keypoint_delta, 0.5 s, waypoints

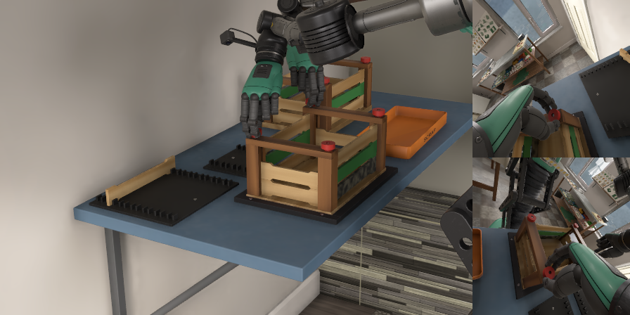R 158 511 1751, 1 100 -1, 24 -1 -97, 18, tips 15 30 124, 24 63 125, 6 63 125, -10 43 56, -22 42 51. L 25 509 1540, 0 100 0, 32 0 95, 19, tips 15 -30 124, 24 -64 125, 6 -63 124, -10 -43 55, -22 -42 51. Base. Camera 667, -1 35 94, 100 3 0

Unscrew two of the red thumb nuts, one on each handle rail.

R498500500525499507474500496t500495500i500505501m500505500r500500500l500500500 L499500497526499494476499511t499505499i500495500m500495500r500500500l501500500 B500500500
